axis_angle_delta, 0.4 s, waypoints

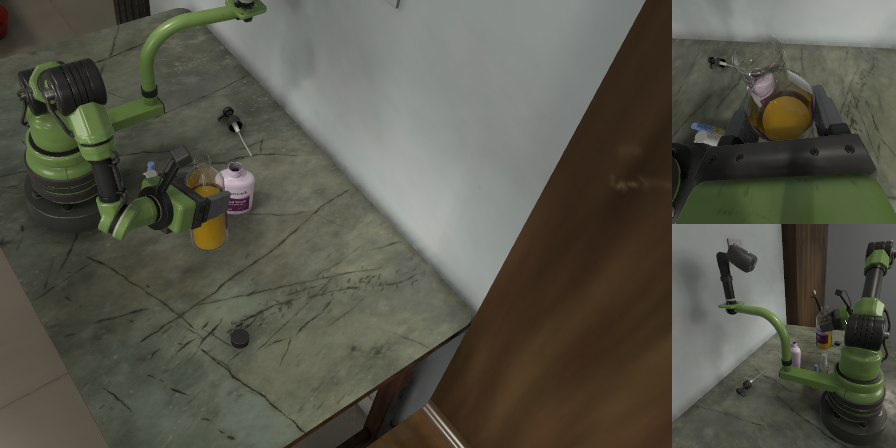R 258 145 187, -17 92 -36, 97 22 10, 63. Camera 933 -220 1067, -45 45 -77, 59 80 12

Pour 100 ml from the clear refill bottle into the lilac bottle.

position: 0.6 7.7 -1.3; rotation: -0.02 -0.98 0.19 18.8; gripper: 5.4
